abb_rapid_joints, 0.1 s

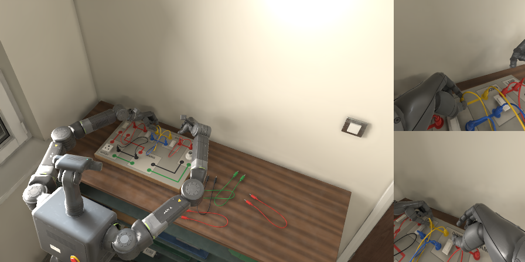R joints 107 26 -83 49 114 -55 21, 727 -97 991, -11 63 -77, 98 18 0, 12, tips 15 28 124, 16 66 126, 6 43 74, -10 40 66, -21 39 59. L joints 102 25 -89 57 103 -40 36, 740 65 913, -2 -63 -78, -100 5 -2, 2, tips 18 -34 125, 16 -56 125, 7 -44 68, -10 -41 60, -22 -40 55. Torso joints 168. Base. Camera -383 -727 2364, 61 30 -74, 45 -89 2
T_ROB_R: MoveAbsJ [107.1,25.9,-82.6,49.0,114.0,-55.1,20.8], vmax, fine, tool0;
T_ROB_R: g_MoveTo 11.7;
T_ROB_R: Set_thumb [14.7,28.0,124.0];
T_ROB_R: Set_index [15.6,65.9,125.5];
T_ROB_R: Set_middle [5.8,43.4,74.2];
T_ROB_R: Set_ring [-9.6,39.8,65.6];
T_ROB_R: Set_little [-21.5,39.2,59.3];
T_ROB_L: MoveAbsJ [101.9,25.4,-88.9,56.8,103.4,-40.5,35.5], vmax, fine, tool0;
T_ROB_L: g_MoveTo 1.6;
T_ROB_L: Set_thumb [17.7,-33.5,124.7];
T_ROB_L: Set_index [16.5,-55.9,125.0];
T_ROB_L: Set_middle [6.8,-44.3,67.6];
T_ROB_L: Set_ring [-9.6,-41.2,60.2];
T_ROB_L: Set_little [-21.8,-40.3,55.0];
Set_torso [167.9];
Set_base [0.0,0.0,0.0];

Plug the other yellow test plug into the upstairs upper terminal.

T_ROB_R: MoveAbsJ [107.0,25.9,-82.6,49.0,114.0,-55.1,20.8], vmax, fine, tool0;
T_ROB_R: g_MoveTo 11.1;
T_ROB_R: Set_thumb [14.7,27.3,124.0];
T_ROB_R: Set_index [14.8,66.1,124.8];
T_ROB_R: Set_middle [5.7,43.7,74.3];
T_ROB_R: Set_little [-21.6,39.3,59.4];
T_ROB_L: MoveAbsJ [101.9,25.3,-89.0,56.8,103.2,-40.5,35.7], vmax, fine, tool0;
T_ROB_L: g_MoveTo 5.6;
T_ROB_L: Set_thumb [17.6,-30.0,124.7];
T_ROB_L: Set_index [15.5,-59.9,125.1];
T_ROB_L: Set_middle [6.8,-44.3,68.0];
T_ROB_L: Set_ring [-9.7,-41.3,59.6];
T_ROB_L: Set_little [-21.5,-40.3,54.6];
